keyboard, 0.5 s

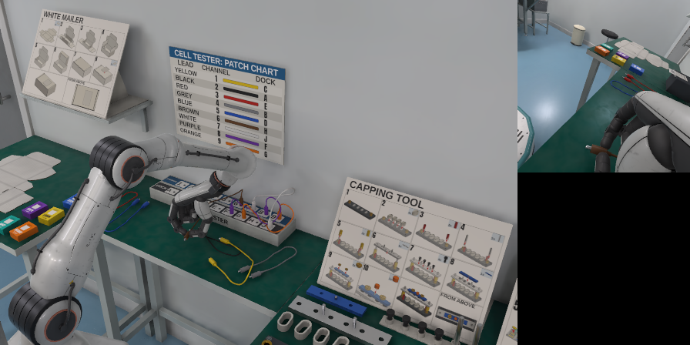R -219 951 1303, -10 97 -21, -91 -1 41, 0, tips 25 52 154, 27 80 156, 9 63 90, -14 60 80, -31 59 73. Base. Camera 983, 0 49 87, 100 1 0

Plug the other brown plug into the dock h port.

> a2 r31 i2 l2 middle 0 1 -1 ring -1 2 -1
